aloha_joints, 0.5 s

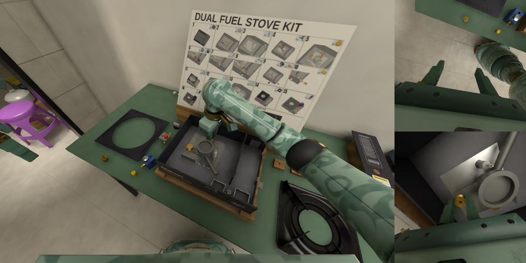R joints 63 11 -56 86 106 -140 -118, 504 -58 95, 0 0 -100, -76 65 0, 23. L joints 82 94 -61 124 143 -126 55, 335 434 255, 0 0 -100, -34 -94 0, 70. Torso joints 313. Base. Head 0 50. Camera 153 0 545, 64 0 -76, 0 -100 0
[1.439, 1.638, -1.057, 2.159, 2.500, -2.198, 0.964, 0.64, 1.105, 0.200, -0.982, 1.497, 1.843, -2.437, -2.065, 0.21, 0.313, 0.000, 0.000, 0.000, 0.000, 0.870]

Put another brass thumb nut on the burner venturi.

[1.439, 1.638, -1.057, 2.159, 2.500, -2.198, 0.964, 0.64, 1.064, 0.196, -0.970, 1.493, 1.770, -2.404, -2.111, 0.00, 0.313, 0.000, 0.000, 0.000, 0.000, 0.870]
